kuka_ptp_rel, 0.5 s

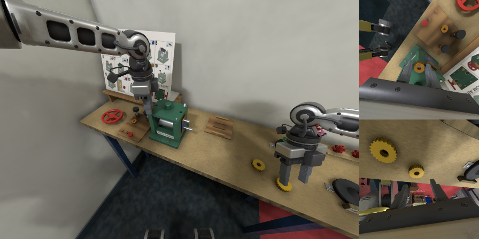R joints 91 77 -109 116 -82 99 33, 255 -358 898, -50 -5 -87, 11 -99 0, 55. L joints 118 23 -122 88 -62 72 146, 483 109 1005, 0 0 -100, 100 5 0, 33. Torso joints 414. Base. Camera 122 -1 1291, 72 -1 -70, -1 -100 0

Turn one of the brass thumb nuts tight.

R: PTP_REL {A1 0.00, A2 0.05, A3 0.00, A4 0.03, A5 -0.02, A6 -0.01, A7 -0.02}
L: PTP_REL {A1 -0.03, A2 0.05, A3 0.13, A4 0.13, A5 -0.19, A6 -0.01, A7 0.78}
L: GRIP(13.6)
